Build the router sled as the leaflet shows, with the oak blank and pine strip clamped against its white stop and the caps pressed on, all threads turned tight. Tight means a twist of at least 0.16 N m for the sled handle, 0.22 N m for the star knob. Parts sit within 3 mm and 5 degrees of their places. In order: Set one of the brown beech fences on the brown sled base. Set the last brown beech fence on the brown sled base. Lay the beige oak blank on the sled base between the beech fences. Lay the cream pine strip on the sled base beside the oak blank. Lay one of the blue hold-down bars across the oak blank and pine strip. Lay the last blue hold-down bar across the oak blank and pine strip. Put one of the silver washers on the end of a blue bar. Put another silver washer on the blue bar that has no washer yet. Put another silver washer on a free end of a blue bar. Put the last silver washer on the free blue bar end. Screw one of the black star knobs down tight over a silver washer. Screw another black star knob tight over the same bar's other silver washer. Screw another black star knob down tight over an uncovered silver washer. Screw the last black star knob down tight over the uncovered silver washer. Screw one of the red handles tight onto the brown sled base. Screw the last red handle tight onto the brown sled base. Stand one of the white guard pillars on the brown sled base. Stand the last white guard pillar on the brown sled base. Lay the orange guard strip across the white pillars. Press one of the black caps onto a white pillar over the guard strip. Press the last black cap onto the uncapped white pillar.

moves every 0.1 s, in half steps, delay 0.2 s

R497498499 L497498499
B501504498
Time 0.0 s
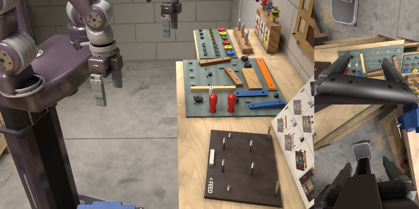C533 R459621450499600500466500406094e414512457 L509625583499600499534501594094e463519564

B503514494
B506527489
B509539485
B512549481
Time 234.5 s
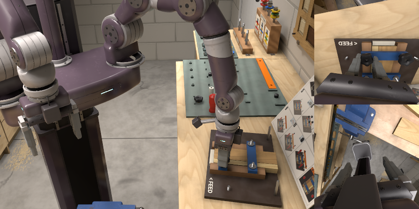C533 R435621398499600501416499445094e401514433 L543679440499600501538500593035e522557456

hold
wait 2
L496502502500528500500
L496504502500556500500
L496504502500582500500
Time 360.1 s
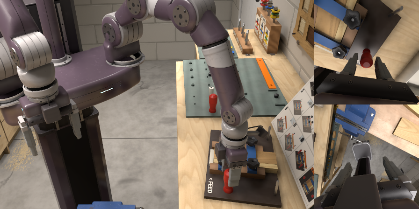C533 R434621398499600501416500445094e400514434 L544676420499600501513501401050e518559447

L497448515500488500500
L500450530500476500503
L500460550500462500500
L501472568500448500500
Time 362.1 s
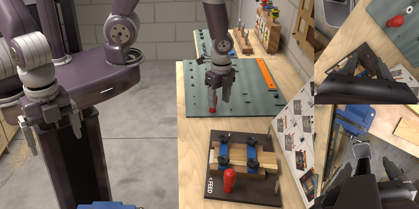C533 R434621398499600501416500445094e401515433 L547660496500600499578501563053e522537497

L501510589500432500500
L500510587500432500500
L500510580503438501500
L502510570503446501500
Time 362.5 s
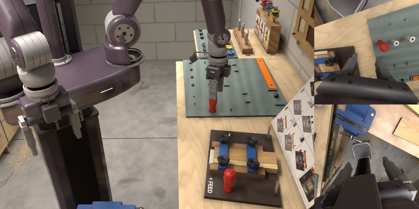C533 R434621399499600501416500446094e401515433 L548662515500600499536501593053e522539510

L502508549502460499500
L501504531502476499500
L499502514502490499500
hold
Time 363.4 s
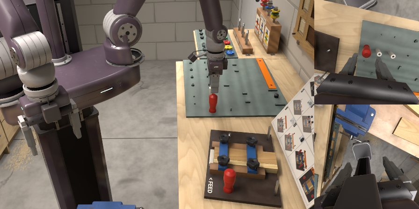C533 R435621399499600501416499445094e401515433 L548664527500600500505500600053e523542518

hold
hold
hold
L499498498
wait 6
Re494508506 L497510499
L496522497
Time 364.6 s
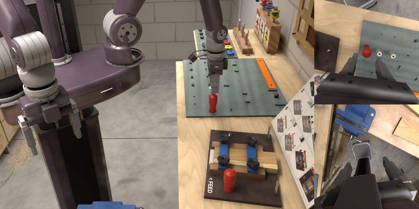C533 R434621399499600501416499446094e401515433 L548664527500600500505500600053e523542518

L496534497498498501500
L497544499
L497544499
L497536499
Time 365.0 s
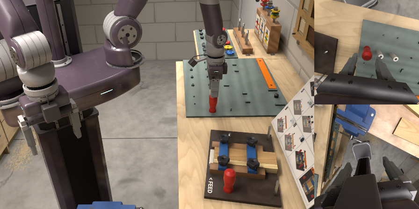C533 R434620398499600501416500445094e400516434 L548672527500600499505501600053e525548519

L497522499
L497510499
hold
hold
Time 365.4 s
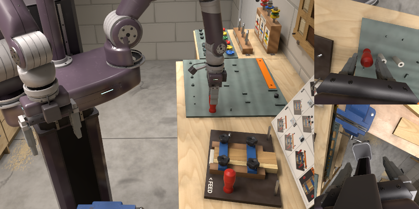C533 R434621398499600501416499445094e400516434 L548677527500600499505501600053e528553520

L500498500500500500460
L500498500500500500460
L497498499500500500460
L497498499500500500490
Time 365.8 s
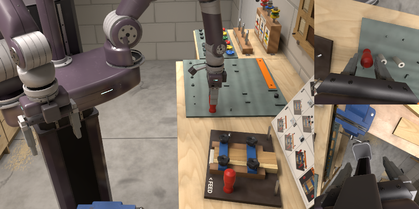C533 R434621399499600501416499446094e400516434 L548678527500600499505501600033e528554520

L497498499500500500490
L499498498502500499490
hold
hold
L498498501
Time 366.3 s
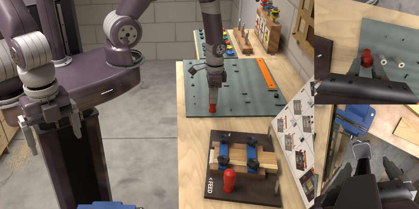C533 R434621399499600501416499446094e400516434 L548678527500600500505500600033e528553519

hold
hold
hold
L497490499
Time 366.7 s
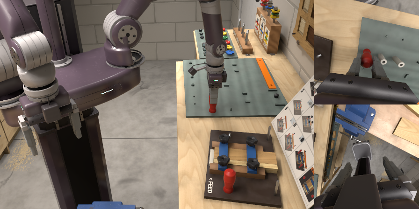C533 R434621399499600501416499446094e400516434 L548678527500600500505500600033e528553520

L497480499
L498466496500498500500
L499454494500492500500
L500454488498478501500
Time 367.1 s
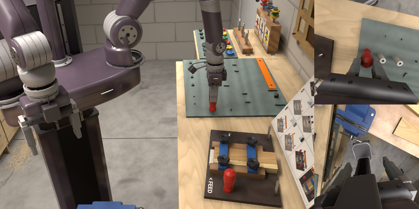C533 R435621399499600501416499446094e400516434 L548674527500600500504500600033e526550519

L502464478498462501500
L504478470500448500500
L508488464500436500500
L508492461497430499500
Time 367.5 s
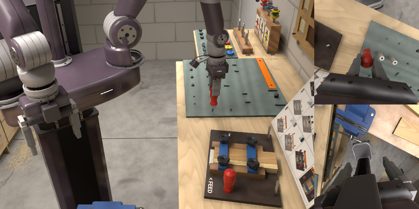C533 R434621399499600501416499446094e400516434 L549666523500600500477500597033e524544515

L507492459497430499500
L506494460499430498500
L504494461500428500500
L507496462497428499500
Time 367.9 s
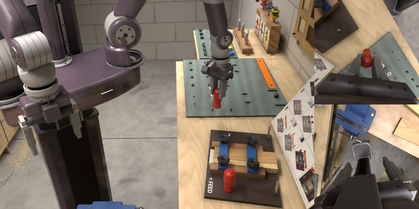C533 R435621398499600501416499445094e400516434 L551665514500600500431500572033e525543509

L508496461497428499500
L507498462500430500500
L507498462500430500500
L506498460499428498500
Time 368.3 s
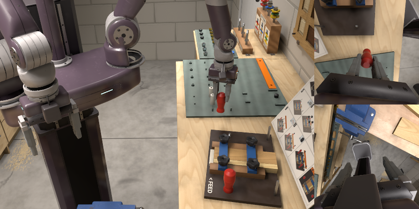C533 R435621399499600501416499446094e400516434 L553665506500600500403500526033e526543503

L504498461499428498500
L505500463500430500500
L507500462500428500500
L506502460499428498500
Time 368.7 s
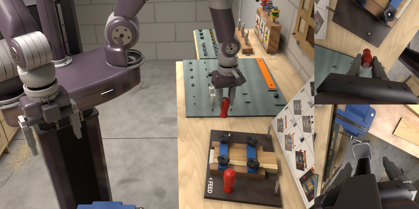C533 R434621398499600501416499445094e400516434 L555665497500600501404500473033e527543497

L506502460499428498500
L505502463498430501500
L506504465498432501500
L504512470499444498500
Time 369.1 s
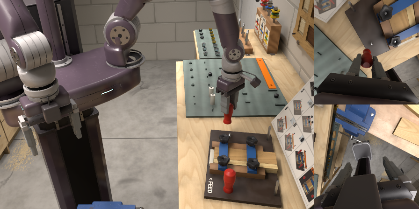C533 R435621398499600501416499445094e400516434 L556666489499600501432500427033e528545491

L502516478499458498500
L499514487500474500500
L499510494500488500500
L499504498
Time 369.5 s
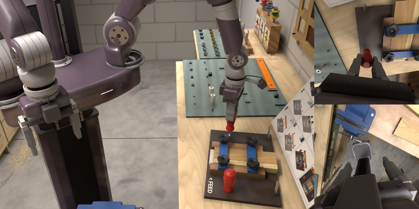C533 R435621398499600501416499445094e400516434 L557669484499600501459500409033e530548488

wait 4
L496498502
hold
hold
hold
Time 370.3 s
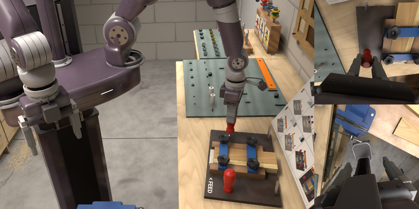C533 R435621398499600501416499446094e400516434 L557670484499600501461500408033e530549488

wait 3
L497498499
L497500499
L497502499
L496504497
L496510497
L497512499
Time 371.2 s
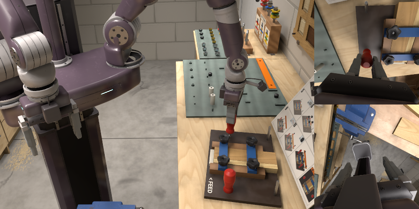C533 R435621398499600501416499445094e400516434 L557671484499600501461500408033e530549488

L496510502
L496508502
hold
hold
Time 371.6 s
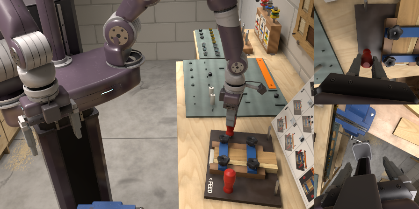C533 R435621398499600501416499446094e400516434 L557674484499600501461500408033e532552487

hold
L497500499
L497504499
L498506501
L498506501
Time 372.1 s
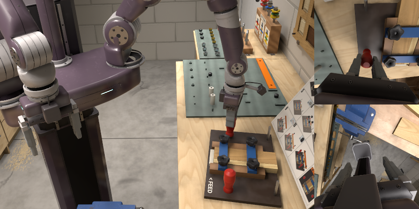C533 R435621398499600501416499446094e400516434 L557675483499600501461500408033e532553487

hold
L497500499500504500500
L497500499500530500500
L497500499500560500500
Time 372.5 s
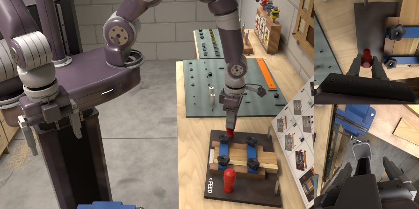C533 R434621398499600501416499445094e400516434 L557676484499600501460500408033e532553487

L497500499500586500500
L497500499500604500500
L497500499502614499500
L497500499502616499500
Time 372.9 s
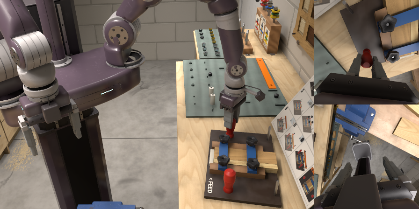C533 R434621398499600501416499445094e400516434 L557676483500600501421500439033e532553487

L497500499500614500500
L497500499500614500500
L496500500502616499500
L496500500499616498500
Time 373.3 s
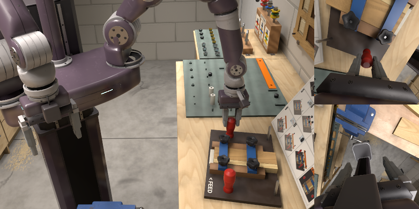C533 R434621399499600501416499445094e400516434 L557676483500600500402500521033e533553487

L497500499499614498500
L497500499499616498500
L497500499499616498500
L497500499499616498500
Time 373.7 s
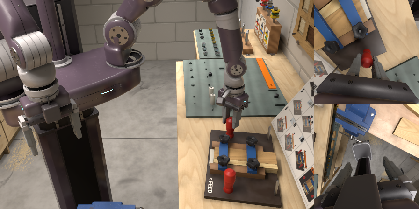C533 R435621398499600501416499446094e400516434 L557676483500600499453500588033e533553488

L497500499499616498500
L497500499499614498500
L497500499499614498500
L497500499499614498500
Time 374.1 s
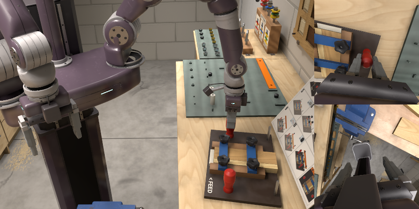C533 R435621398499600501416499445094e400516434 L557676484499600499538501592033e532553488

L497500499500616500500
L497500499500616500500
L497500499498614501500
L497500499498616501500
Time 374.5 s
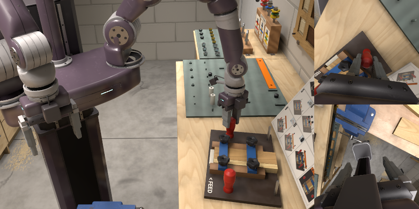C533 R435621398499600501416499446094e400516434 L557676484498600500595502531033e532554488

L497500499500616500500
L497500499500616500500
L497500499500614500500
L497500499500612500500
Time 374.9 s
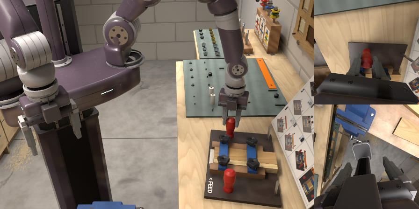C533 R434621398499600501416499446094e400516434 L557676484498600500584502446033e532554488

L497500499500596500500
L497500499500574500500
L497500499500542500500
hold
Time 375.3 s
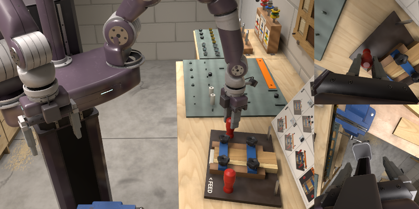C533 R434621398499600501416499446094e400516434 L557676484499600501524501403033e532554487

hold
L496500500500500500516
hold
L498500501
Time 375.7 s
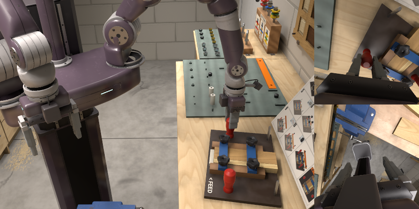C533 R434621398499600501416499445094e400516434 L557676484499600501512501401033e532554487

hold
L498496501500494500500
L497494499500470500500
L497494499499442498500
